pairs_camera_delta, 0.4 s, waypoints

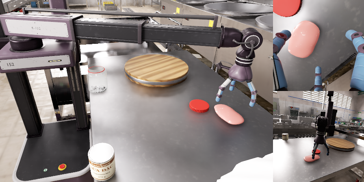R 414 23 867, 0 86 51, 97 -13 21, 131, tips 0 -74 147, 64 37 147, -64 36 147. Camera 529, 0 -86 -51

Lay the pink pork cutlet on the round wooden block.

position x=-14 y=+20 z=-33 rotation rx=+0.0 ry=-0.4 rz=-0.2 grip=+1 thumb thumb_x=+0 thumb_y=+0 thumb_z=+0 index index_x=+0 index_y=+0 index_z=+0 middle middle_x=+0 middle_y=+0 middle_z=+0
